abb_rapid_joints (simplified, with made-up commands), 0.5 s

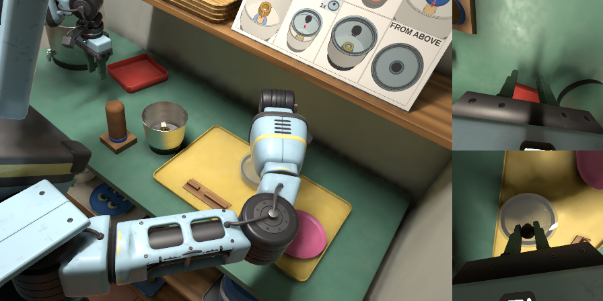R joints 123 42 -81 79 83 -91 -86, 640 -291 798, 10 1 -100, -84 -54 -8, 24. L joints 136 49 -91 101 -83 95 -127, 539 256 847, 0 0 -100, 0 100 0, 40. Torso joints 251. Base. Camera 9 -576 1505, 59 38 -71, 63 -77 12
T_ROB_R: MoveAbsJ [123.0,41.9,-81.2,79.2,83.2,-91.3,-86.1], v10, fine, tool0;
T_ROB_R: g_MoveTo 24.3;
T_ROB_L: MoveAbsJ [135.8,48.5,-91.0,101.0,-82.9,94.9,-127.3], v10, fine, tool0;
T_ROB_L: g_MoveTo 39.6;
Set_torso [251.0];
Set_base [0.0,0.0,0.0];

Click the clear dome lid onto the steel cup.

T_ROB_R: MoveAbsJ [129.4,36.8,-80.6,90.5,84.5,-94.6,-69.8], v300, fine, tool0;
T_ROB_R: g_MoveTo 14.6;
T_ROB_L: MoveAbsJ [135.9,48.5,-90.9,101.0,-82.8,95.0,-127.3], v10, fine, tool0;
Set_torso [249.5];
